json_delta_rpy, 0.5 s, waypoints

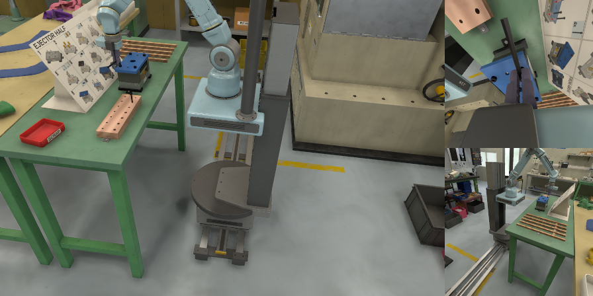R 524 47 974, 0 -3 -100, 99 -15 0, 5. Base. Camera -92 1323 1597, 8 -77 -63, -99 -14 4

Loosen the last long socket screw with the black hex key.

{"arm": {"position": {"x": -4.5, "y": -1.4, "z": -1.9}, "rotation": {"roll": 0.2, "pitch": 0.2, "yaw": 14.2}, "grip": 0.00}, "base": {"forward": 0.0, "left": -0.2, "turn_left": 0.0}}
